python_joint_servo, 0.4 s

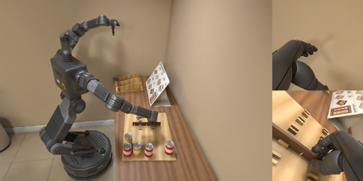R joints 72 93 -106 74 156 -49 -108, 332 -584 816, 14 -1 -99, 66 74 9, 0, tips 16 38 124, 28 53 125, 4 53 125, -12 53 121, -27 53 109. L joints 129 19 -83 83 54 -105 74, 548 109 1367, 45 21 -87, -79 -36 -50, 96, tips 15 12 123, 21 -106 124, 4 -106 125, -13 -107 122, -28 -104 102. Torso joints 296. Base. Camera -478 -1281 1843, 56 61 -56, 74 -68 1
right.servo_j([1.248, 1.622, -1.842, 1.289, 2.726, -0.850, -1.880])
right.gripper.move(0.000)
right.move_thumb(0.016, 0.038, 0.124)
right.move_index(0.028, 0.053, 0.125)
right.move_middle(0.004, 0.053, 0.125)
right.move_ring(-0.012, 0.053, 0.121)
right.move_little(-0.027, 0.053, 0.109)
left.servo_j([2.251, 0.325, -1.452, 1.451, 0.942, -1.830, 1.286])
left.gripper.move(0.096)
left.move_thumb(0.015, 0.012, 0.123)
left.move_index(0.021, -0.106, 0.124)
left.move_middle(0.004, -0.106, 0.125)
left.move_ring(-0.013, -0.107, 0.122)
left.move_little(-0.028, -0.104, 0.102)
torso.move(0.296)
base.move(0.000, 0.000, 0.000)

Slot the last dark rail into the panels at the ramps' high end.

right.servo_j([1.271, 1.677, -1.769, 1.348, 2.617, -0.884, -1.767])
right.move_thumb(0.019, 0.070, 0.107)
right.move_index(0.019, 0.036, 0.117)
right.move_middle(0.005, 0.044, 0.120)
right.move_ring(-0.012, 0.049, 0.120)
right.move_little(-0.027, 0.050, 0.109)
left.servo_j([2.251, 0.327, -1.452, 1.453, 0.942, -1.830, 1.286])
